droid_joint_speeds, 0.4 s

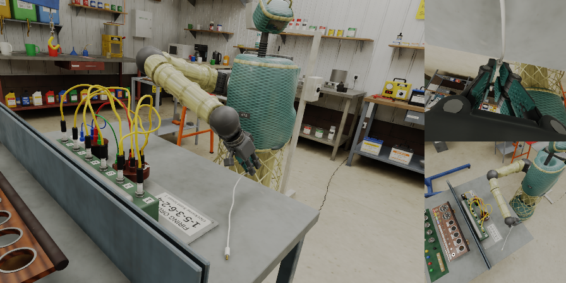R joints 104 13 70 85 -32 -75 83, 649 185 88, -58 31 -75, -46 -89 -2, 10. Torso joints 533. Base. Camera 1484 376 467, -87 -36 -34, -42 90 11

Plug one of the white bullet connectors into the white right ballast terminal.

[0.19, 0.44, -0.12, 0.65, -0.25, 0.11, -0.02, 1.00, 0.002, 0.000, 0.000, 0.000]
